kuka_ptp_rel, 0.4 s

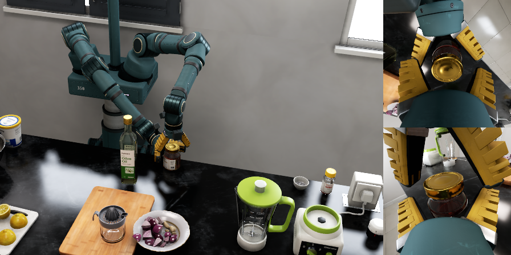R joints -31 97 21 56 -14 -42 152, 597 435 59, 66 75 -6, 75 -66 0, 87. L joints 50 51 46 77 121 -69 -139, 596 433 96, 0 0 -100, -54 84 0, 81. Torso joints 175. Camera 2154 765 1245, -82 -14 -55, -20 98 5

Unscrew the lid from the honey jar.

R: PTP_REL {A1 -0.21, A2 0.52, A3 0.10, A4 -1.22, A5 -0.15, A6 0.67, A7 0.14}
L: PTP_REL {A1 0.06, A2 0.18, A3 -0.10, A4 0.04, A5 -0.12, A6 0.21, A7 0.02}
L: GRIP(80.4)
